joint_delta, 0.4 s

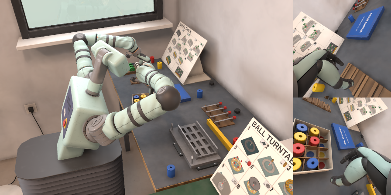R joints 143 58 -84 125 117 -81 91, 451 2 887, -12 -8 -99, 82 56 -14, 27, tips 13 12 105, 13 67 106, 6 37 62. L joints 65 128 -44 114 139 -49 1, 523 407 857, -1 -1 -100, -93 37 0, 29, tips 12 -11 104, 12 -68 105, 6 -37 62. Torso joints 49. Base. Camera 111 -1150 1648, 21 82 -53, 96 -29 -6

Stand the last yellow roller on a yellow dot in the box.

R429730558575554515271502t500499500i500501500m500500500 L408368642322346383719501t500500500i500500500m500500500 B500500500
